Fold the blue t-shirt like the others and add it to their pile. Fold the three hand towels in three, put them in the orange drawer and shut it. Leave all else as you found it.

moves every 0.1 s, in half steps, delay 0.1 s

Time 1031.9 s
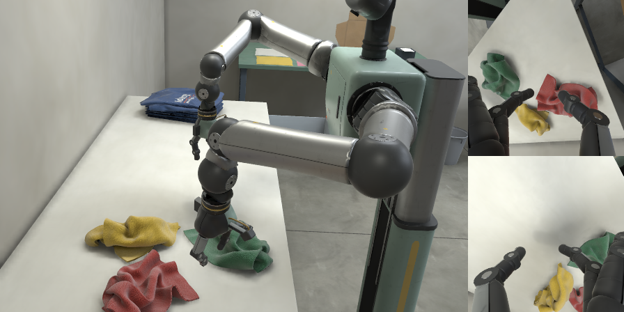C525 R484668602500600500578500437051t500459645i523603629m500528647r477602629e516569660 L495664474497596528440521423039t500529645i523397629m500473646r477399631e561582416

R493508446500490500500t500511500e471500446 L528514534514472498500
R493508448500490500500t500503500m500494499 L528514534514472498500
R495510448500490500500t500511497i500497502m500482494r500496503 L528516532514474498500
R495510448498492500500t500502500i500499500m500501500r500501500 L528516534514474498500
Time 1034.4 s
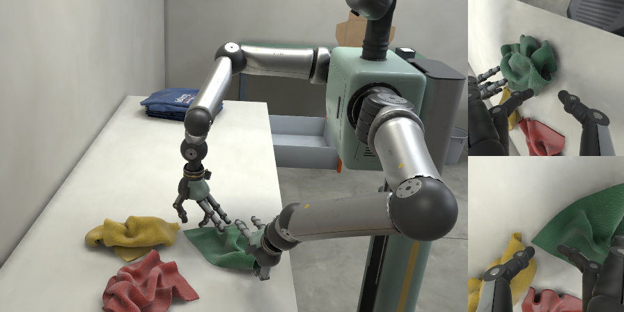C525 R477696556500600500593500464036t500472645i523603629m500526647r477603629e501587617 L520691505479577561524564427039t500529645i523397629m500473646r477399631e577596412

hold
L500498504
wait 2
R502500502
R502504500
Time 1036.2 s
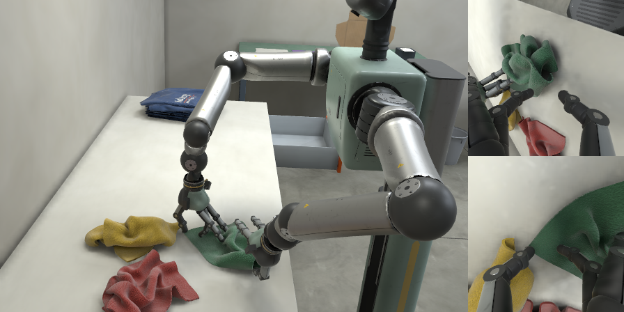C525 R477704556500600500593500464036t500472645i523603629m500525646r477603629e501593614 L520691506479577561524564427039t500529645i523397629m500473646r477399631e577596412

Rm500501500
Rt500502500m500499500
Rt500505500m500495500
R504502500m500496500
R506502500t500505500m500496500
R508502500t500505500m500496500
Rt500505500m500496500
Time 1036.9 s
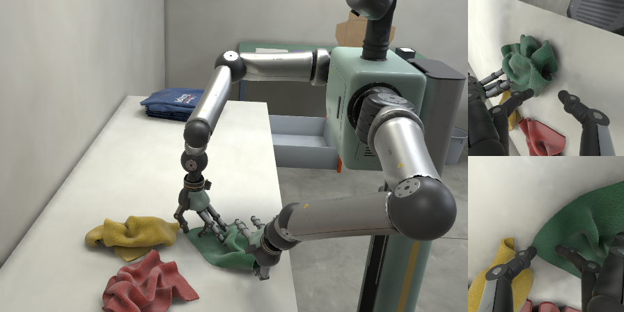C525 R478704555500600500593500464028t500476645i523603629m500522646r477603629e501593614 L520691506479577561524564427039t500529645i523397629m500473646r477399631e577596412

R506502500t500505500
R508502500t500505500m500496500
R508502500t500505500
R508502502t500504500m500497501
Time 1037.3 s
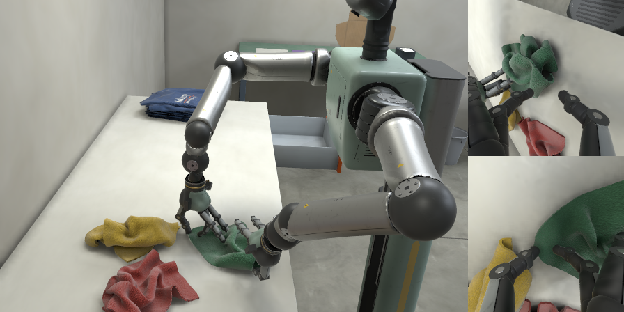C525 R478704555500600500593500464019t500481645i523603629m500518646r477603629e501593614 L520691506479577561524564427039t500529645i523397629m500473646r477399631e577596412

R508502502t500504500m500497501
R508502500t500504500m500497501
Rt500504500m500496500
Rt500504500m500496500
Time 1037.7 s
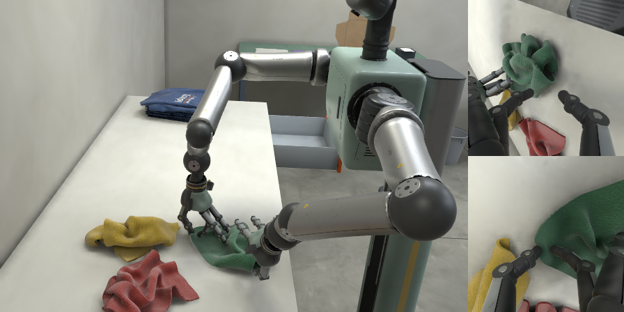C525 R479704555500600500593500464011t500485645i523603629m500514646r477603629e501593614 L520691506479577561524564427039t500529645i523397629m500473646r477399631e577596412

Rt500504500m500496500
Rt500504500m500496500
Rt500504500m500496500
Rt500504500m500496500
Rt500505500m500495500
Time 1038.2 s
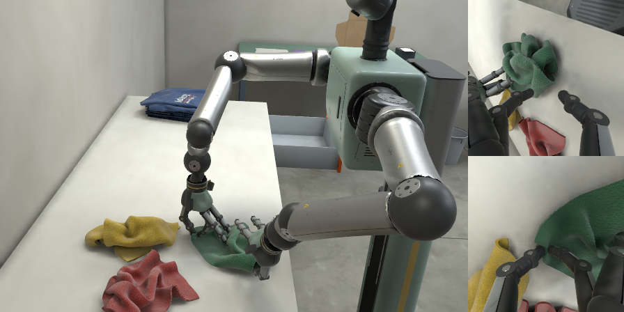C525 R480704555500600500593500464002t500490645i523603629m500510647r477603629e501593614 L520691506479577561524564427039t500529645i523397629m500473646r477399631e577596412

Rt500503500m500499500
Rt500510496i500498502m500484493r500498502
Rt500520489i500495504m500470482r500494505
Rt500527483i500492506m500460472
Ri500493506m500461473r500494505
Ri500494505r500494505
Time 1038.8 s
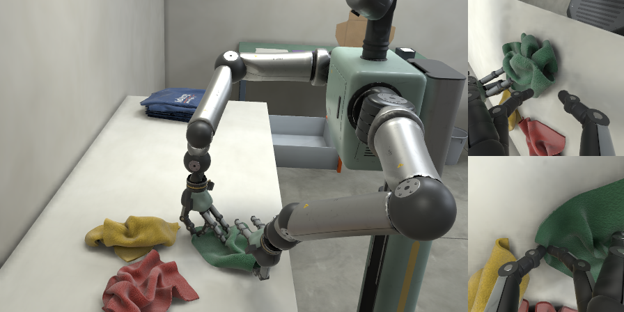C525 R480704555500600500593500464000t500491645i523598633m500508646r477598633e501593614 L520691506479577561524564427039t500529645i523397629m500473646r477399631e577596412

Ri500493505m500462474r500494505
Rr500493505
Rt500522486i500495503m500467477r500493504
Ri500494504r500495503
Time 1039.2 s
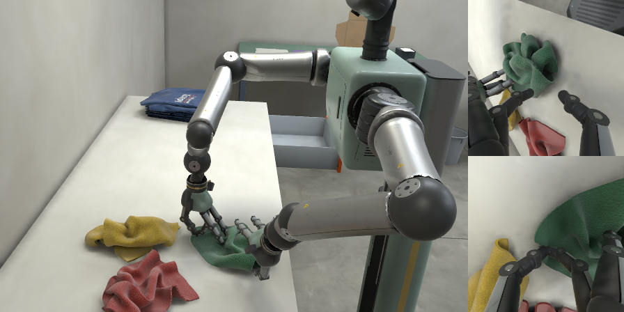C525 R480704555500600500593500464000t500495643i523591639m500504645r477593637e501593614 L520691505479577561524564427039t500529645i523397629m500473646r477399631e577596412

Ri500493504m500466476r500494503
Rr500493504
Ri500497501
Ri500497501r500493504
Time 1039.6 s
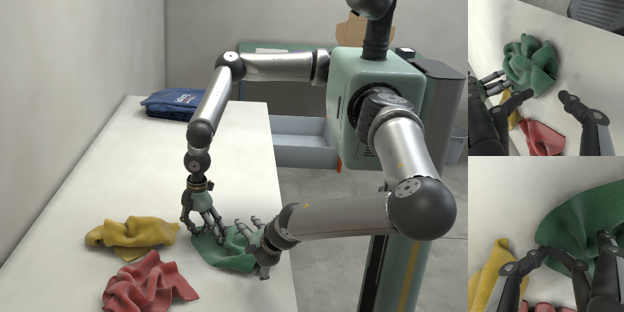C525 R480704554500600500593500464000t500494643i523583643m500505645r477586641e501593614 L520691506479577561524564427039t500529645i523397629m500473646r477399631e577596412

Ri500497501
Rt500523486i500496502
Ri500496502
Rr500497501
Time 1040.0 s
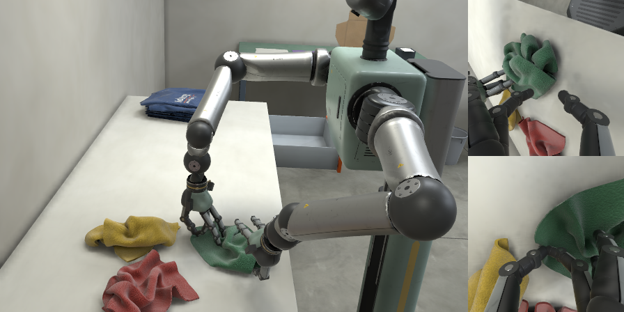C525 R480704554500600500593500464000t500494643i523580644m500505645r477583643e501593614 L520691506479577561524564427039t500529645i523397629m500473646r477399631e577596412

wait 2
Rr500495502
Lt500501500m500499500
R502496504 L502496500t500505500m500495500
R504490504 L502492496500504504500
R504480504500500502500 L502486492498506506500m500495500
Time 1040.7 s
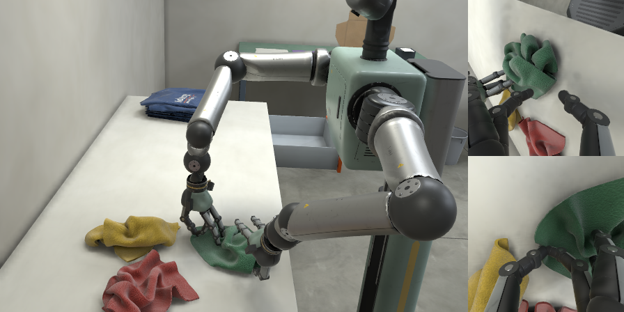C525 R480704555500600499593500464000t500494643i523578645m500505645r477580644e501593615 L520691505479577561524564427041t500530645i523397629m500472646r477399631e577596412

R504472504500500504500 L504482490498508506500
R504466504500500504500 L504480488498510508500
R504460504498500504500 L502478486498512510500t500501500
R504454506498500504500 L502474484498514512500e528498498
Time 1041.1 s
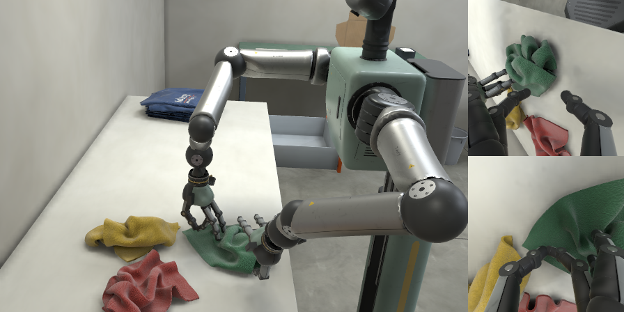C525 R480698555498600499593502464000t500494643i523578645m500505645r477578645e501588618 L520687502479576561515564425049t500534645i523397629m500467646r477399631e585596412

R504450508498500504500 L500472486498514514500e526494498
R504444508498500504500 L498474488498516514500
R504440510498500506500e506454518 L494474492496518516500
R504436510498500506500t500518489i500495502m500471481r500495502e506456520 L488472496496518518500
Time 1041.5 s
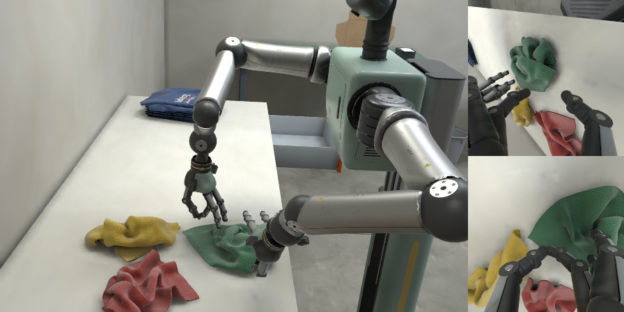C525 R481688556495600498593504464000t500494643i523578645m500505645r477578645e501583621 L520682499479575563502565424050t500534645i523397629m500467646r477399631e589595412

R504434512498500508500t500512493i500493503m500480488r500493503e508460524 L488472500496518520500
R504436514496500510500t500506497i500493503m500489494r500493503e510460530 L484474504496518520500
R504438518496498512500t500499499i500493502m500499499r500493503 L482476508494516520500
R502436522496498514500t500498500i500504498m500501500r500504498 L480476510494516520500
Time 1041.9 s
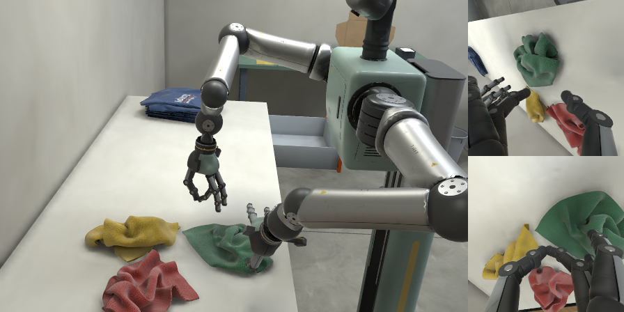C525 R481675558488599496593509464000t500493644i523573647m500505645r477572647e503573627 L517677499477573564482562423050t500534645i523397629m500467646r477399631e591595412

R500438524496500514500i500511495r500512495 L480478512496518520500
R498440526494500514500i500516493r500516493 L478478514496518520500
R498440530494498514500t500507496i500514493m500488494r500514493 L476478514494518520500
R498438532496498514500t500495500i500521487m500504501r500520487 L476480518494516520500
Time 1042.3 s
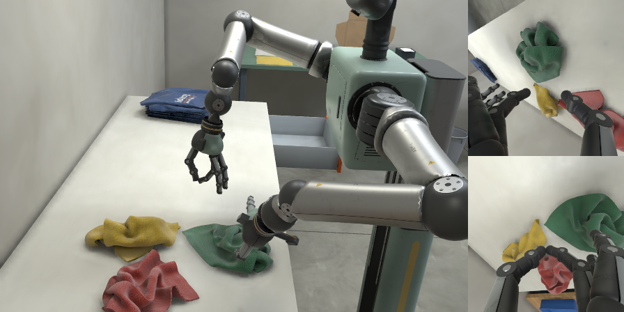C525 R481661563478597492592518464000t500491644i523580644m500507646r477580644e507565636 L512672501474572565463555425050t500534645i523397629m500467646r477399631e588595412

R496440532496500514500t500498501i500519487m500501502r500519487e526464540 L476480520496516520500
R496438532496500514500 L476480520496518520500
R496440532496498514500t500499501m500499501 L476482520494518520500
R494440534494498514500t500501501m500498500 L476482520494516520500
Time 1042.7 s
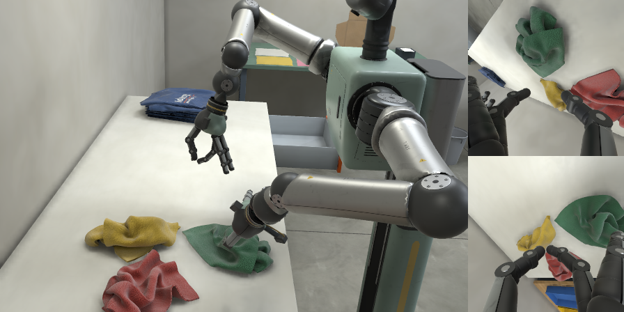C525 R479648570467594489589527464001t500489644i523601631m500508647r477601631e513557646 L506668505472570566446546429050t500534645i523397629m500467646r477399631e583594412

R492440534494500514500t500502500 L478482522496516520500
R492440532496500514500m500498499 L480482524496518520500
R494440530496498514500t500503500m500498500 L480484524494518520500
R492438528496498514500t500502499m500493497e536480538 L480484524494516520500
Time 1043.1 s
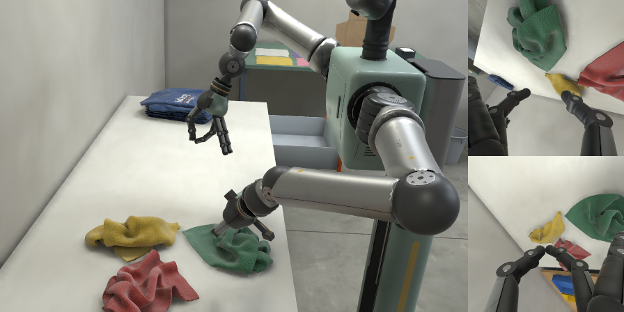C525 R477635576458590486586535464000t500490645i523602629m500507647r477602629e520553656 L501665510470568567431534436050t500534645i523397629m500467646r477399631e577593412

R492438526496500514500t500512494i500497502m500479488r500497502 L480482526494514522500
R492440524496498514500t500519489i500493506m500470480r500494505 L480484528494514522500
R492440524496498514500t500512494m500480489r500494505 L480484530494514522500
R490438524496498514500t500505498i500494505m500490496r500494505 L478484532494514522500
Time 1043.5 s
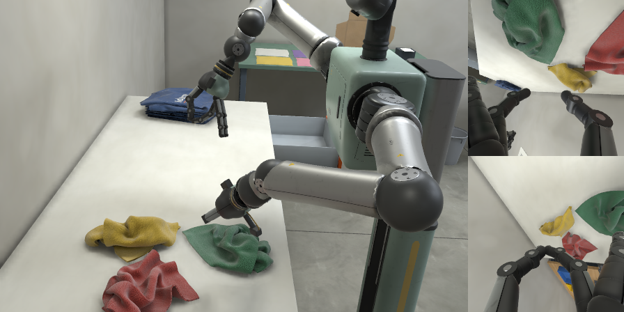C525 R475622581449584482583543464000t500492644i523600632m500504646r477600631e528549664 L496661515468565568420520443050t500534645i523397629m500467646r477399631e570593413

R490440524496498514500t500499500i500494505m500498499r500494505 L478486532492514522500
R488440524498500514500i500495504r500493505 L476486534492514522500
R488438524498500512500i500498501r500495503e530490522 L476486536494514522500e456490512
R488438522496498512500i500501499r500500499e532492522 L476486536494514522500
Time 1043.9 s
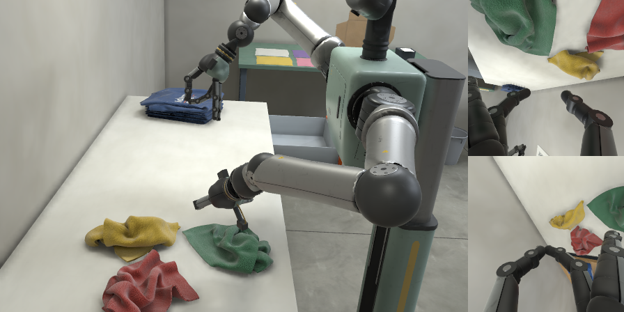C525 R472609586440578480578551464000t500490644i523593637m500505646r477593637e535548671 L491658522465563569412503452050t500534645i523397629m500467646r477399631e562592415

R488442520496498514500t500501499i500503498r500500499 L478486536494514520500
R488444520496498514500i500500499r500499500 L480488536494514518500
R490448518498500512500i500499500r500499501 L482490534494512518500
R490454516498500510500i500500499 L482492530496510516500
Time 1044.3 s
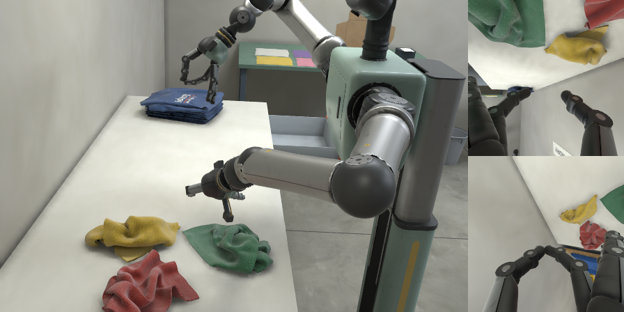C525 R469595591433571477573558463000t500490644i523593637m500504646r477590638e542547676 L485656531463560570408486463050t500534645i523397629m500467646r477399631e551590419

R492460512498500508500i500499501 L484492526496508514500
R494466510498498508500 L488492524496508512500
R494470510498498506500 L492494520498506512500
R496476510498500506500 L494496516498506508500
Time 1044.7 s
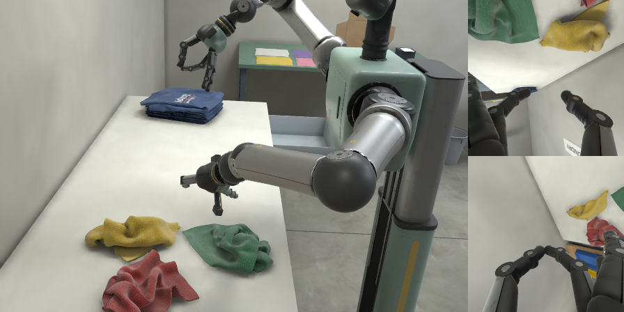C525 R467587593429567476570561463000t500490644i523592637m500504646r477590639e544547678 L482654536461559571408477469050t500534645i523397629m500467646r477399631e547590421

R498482506 L496496512498504506500
R500490502 L498496508
hold
Rr500501500
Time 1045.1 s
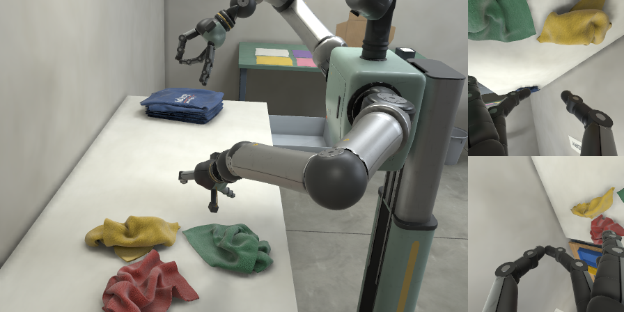C525 R465584595428565475569562463000t500490644i523591638m500504646r477590639e545548679 L481654539461558572408472472050t500534645i523397629m500467646r477399631e544590423

Rm500497499
hold
Rr500503498
Rt500502500r500504497
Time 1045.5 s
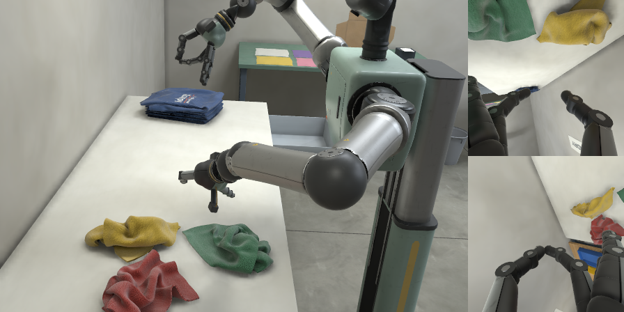C525 R466584595428565475569562463000t500490644i523591638m500504646r477592638e545548679 L480654539461558572408472472050t500534645i523397629m500467646r477399631e544590423

L502498498
hold
Rt500502499
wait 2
R504506500t500501500i500501499m500498499r500501499 L502498492
